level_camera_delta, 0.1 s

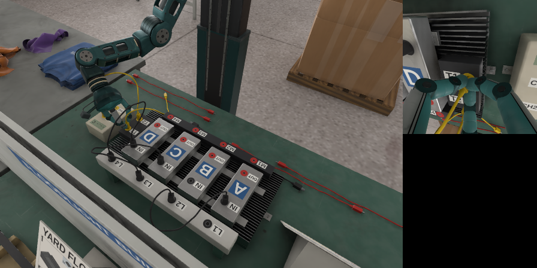R -265 658 642, 30 95 -7, -38 18 91, 2, tips 0 -12 150, 1 1 150, -12 7 150. Base. Camera 769, 2 74 67, 100 -3 0

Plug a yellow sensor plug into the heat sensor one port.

R499497500500500500520t498530478i485492489m533474464
